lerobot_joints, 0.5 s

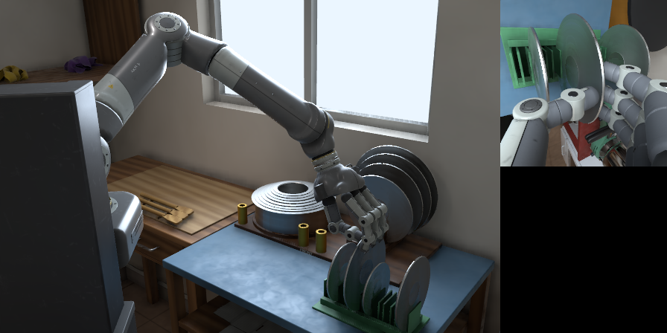R joints 21 58 -67 111 44 37 11, 134 -578 180, -32 -36 -88, -58 -65 48, 0, tips 0 6 164, 30 27 177, 0 26 176, -30 27 177. Torso joints 789. Base. Camera -867 -350 721, 94 1 -34, -1 -100 -4
{"j1.pos": 21.3, "j2.pos": 58.3, "j3.pos": -66.9, "j4.pos": 111.4, "j5.pos": 44.0, "j6.pos": 37.1, "j7.pos": 11.3, "grip.pos": 0, "thumb_x.pos": 0.0, "thumb_y.pos": 6.4, "thumb_z.pos": 163.7, "index_x.pos": 30.3, "index_y.pos": 26.6, "index_z.pos": 176.9, "middle_x.pos": 0.0, "middle_y.pos": 26.5, "middle_z.pos": 176.5, "ring_x.pos": -30.3, "ring_y.pos": 26.5, "ring_z.pos": 176.9, "t1.pos": 789.4, "forward.pos": 0.0, "left.pos": 0.0, "turn_left.pos": 0.0}

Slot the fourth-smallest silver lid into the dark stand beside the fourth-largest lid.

{"j1.pos": 19.6, "j2.pos": 57.9, "j3.pos": -69.7, "j4.pos": 111.4, "j5.pos": 42.6, "j6.pos": 39.9, "j7.pos": 10.5, "grip.pos": 0, "thumb_x.pos": 0.0, "thumb_y.pos": 9.0, "thumb_z.pos": 162.6, "index_x.pos": 30.3, "index_y.pos": 24.3, "index_z.pos": 176.4, "middle_x.pos": 0.0, "middle_y.pos": 23.0, "middle_z.pos": 175.7, "ring_x.pos": -30.3, "ring_y.pos": 24.2, "ring_z.pos": 176.4, "t1.pos": 790.3, "forward.pos": 0.0, "left.pos": 0.0, "turn_left.pos": 0.0}
